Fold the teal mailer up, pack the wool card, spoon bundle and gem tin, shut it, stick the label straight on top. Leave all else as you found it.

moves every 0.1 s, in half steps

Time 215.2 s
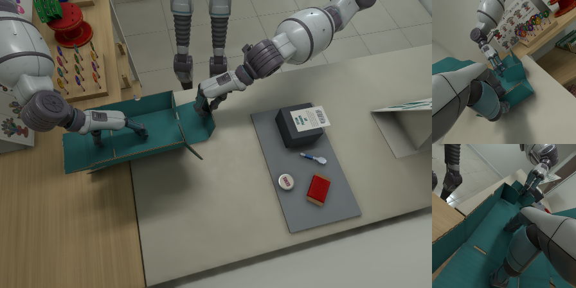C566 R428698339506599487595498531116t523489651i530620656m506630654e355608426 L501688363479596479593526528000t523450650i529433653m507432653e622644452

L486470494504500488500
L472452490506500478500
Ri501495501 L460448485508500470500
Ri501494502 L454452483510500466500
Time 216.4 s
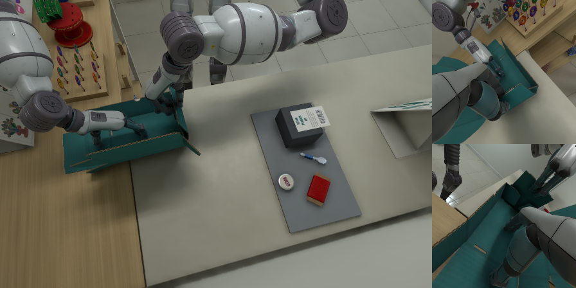C566 R428697339507599488595497531115t523490651i529621656m506630654e355607426 L477670356534594496591468527000t522450651i528433654m507432653e582634408

Rt499501500i501498500
L502496498
hold
hold
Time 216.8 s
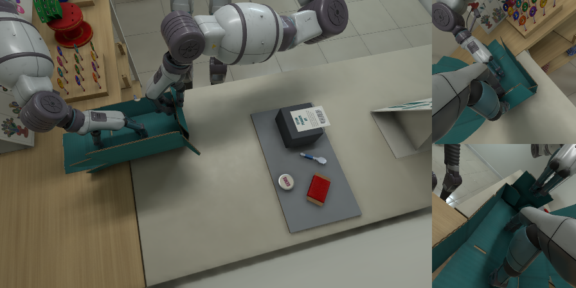C566 R428697339507599488595497532116t523490651i529621655m506630654e355608426 L477670356533594496591469527000t522450651i528433654m507432653e582634408

hold
Ri502497501
hold
Ri502496501 L498498498
hold
Lt503477490i501519491m500507497
Ri502496501
Ri502495501
hold
hold
Ri502495501
Ri502494501
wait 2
Ri502493502
Ri502492502
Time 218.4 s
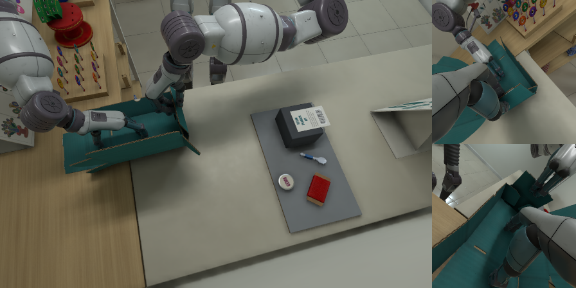C566 R428697339507599488595497531116t523489651i530620656m506630654e355608426 L477670356533594496591469527000t522451651i526433653m506432653e582634408

hold
hold
Ri501491502
hold
Ri501492501
Ri502493501
Ri502494501
hold
hold
Ri502494501
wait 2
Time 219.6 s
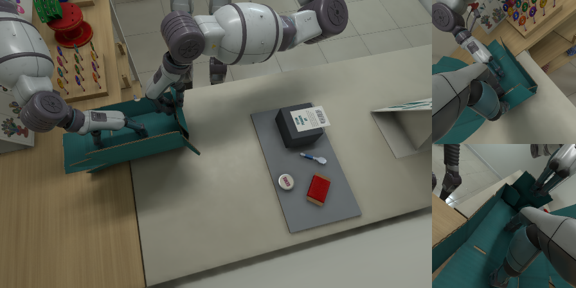C566 R428697339507599488595497531116t523489651i529620656m506630654e355608426 L477670356533594496591469527000t522451651i526433653m506432653e582634408

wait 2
Rt498503500
Li503520490m500506497
Rt498503501i502493502
hold
Li500518492
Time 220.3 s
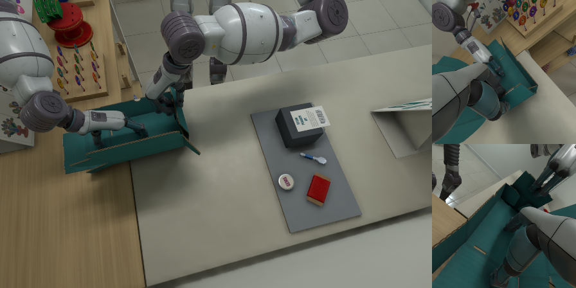C566 R429697339507599488595497531116t523489651i530619656m506630654e355608426 L477670356533594496591469527000t523451651i529433653m506432653e582634408

hold
Ri502495501
hold
Ri502496500 Li502520491
Ri502497500
Li499518492m500506498
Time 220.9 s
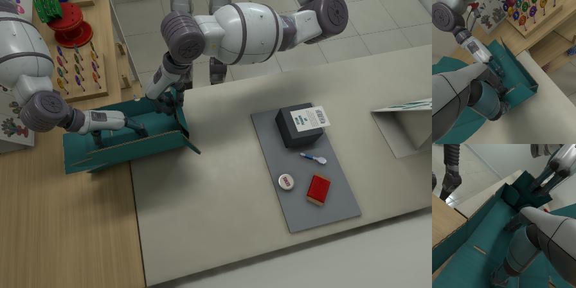C566 R428697339507599488595497531115t522490652i530621656m506630654e355608426 L477670356533594496591469527000t525451651i536434654m506433653e582634408

Ri501493502 Li494511495m500505498
hold
Lt502476490i498519492m501507497
Ri501496501
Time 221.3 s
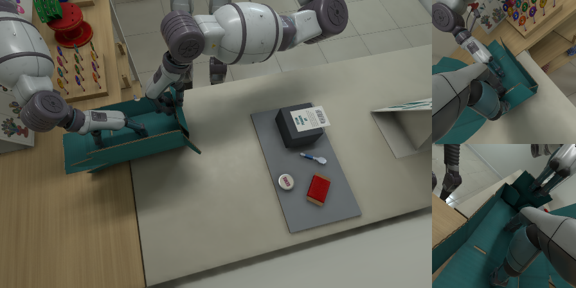C566 R428697339507599488595497531115t522490652i530620656m506630654e355608426 L477670356533594496591469527000t524450651i531432654m505432654e582634408

hold
Ri501497500
Rt499501500i501498500 Li500520491m500508497
hold
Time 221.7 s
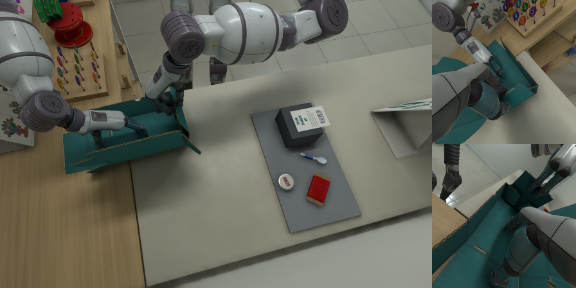C566 R428697339507599488595497531115t522490652i530621655m506630654e355608426 L477670356533594496591469527000t524451651i534434654m506433654e582634408

Lt502475489i498518492
Li493513494m501506497
hold
Rt500501500i501497501 Li496517493
